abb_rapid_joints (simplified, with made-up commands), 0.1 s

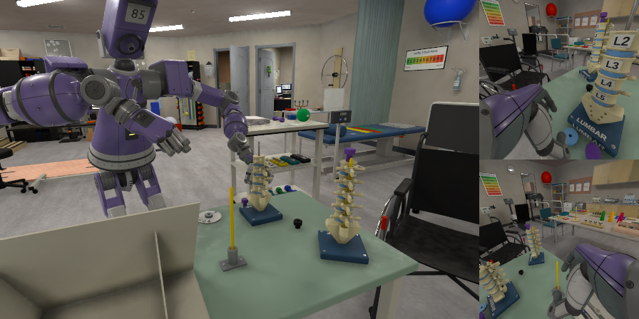R joints 95 50 -73 106 72 -50 61, 543 -59 312, -8 56 -82, 99 14 0, 26, tips 16 19 106, 16 76 108, 6 44 74, -10 40 66. L joints 26 76 -47 112 -1 -34 130, 438 338 72, 33 -42 -85, -79 -62 0, 27, tips 16 -18 107, 16 -76 108, 6 -44 74, -10 -40 66. Torso joints 473. Base. Camera 1121 -370 473, -72 64 -28, 67 74 -2
T_ROB_R: MoveAbsJ [95.2,49.6,-72.9,106.3,72.4,-49.5,61.3], v10, fine, tool0;
T_ROB_R: g_MoveTo 26.2;
T_ROB_R: Set_thumb [16.1,18.5,106.1];
T_ROB_R: Set_index [16.2,75.6,107.5];
T_ROB_R: Set_middle [6.2,43.7,74.1];
T_ROB_R: Set_ring [-10.2,40.2,65.6];
T_ROB_L: MoveAbsJ [25.8,76.4,-46.7,112.1,-0.7,-34.3,129.5], v10, fine, tool0;
T_ROB_L: g_MoveTo 27.2;
T_ROB_L: Set_thumb [15.5,-17.6,106.9];
T_ROB_L: Set_index [16.1,-76.0,107.8];
T_ROB_L: Set_middle [6.2,-43.6,74.1];
T_ROB_L: Set_ring [-10.2,-40.4,65.9];
Set_torso [472.7];
Set_base [0.0,0.0,0.0];

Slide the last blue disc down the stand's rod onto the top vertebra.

T_ROB_R: g_MoveTo 26.4;
T_ROB_R: Set_thumb [16.0,18.0,106.5];
T_ROB_R: Set_index [16.3,75.3,107.5];
T_ROB_R: Set_middle [6.2,43.7,74.2];
T_ROB_R: Set_ring [-10.2,40.0,65.4];
T_ROB_L: MoveAbsJ [25.7,71.1,-47.1,107.5,-3.0,-33.8,127.8], v300, fine, tool0;
T_ROB_L: g_MoveTo 28.0;
T_ROB_L: Set_thumb [15.6,-17.2,106.7];
T_ROB_L: Set_index [15.5,-76.7,108.1];
T_ROB_L: Set_middle [6.2,-43.7,74.5];
T_ROB_L: Set_ring [-10.2,-40.4,66.3];
Set_base [0.1,0.1,0.0];
